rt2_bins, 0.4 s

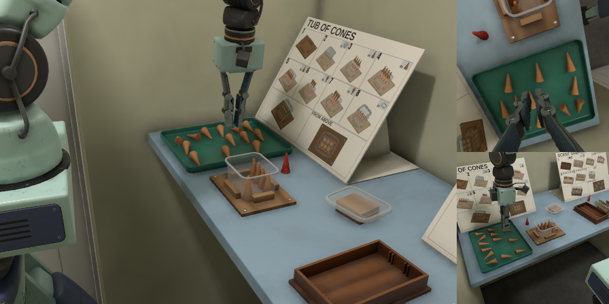R 456 306 86, -3 9 -100, -100 -4 3, 10. Camera 128 -667 476, 28 86 -42, 95 -31 0

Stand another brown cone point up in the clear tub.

0 133 155 117 134 125 125 237
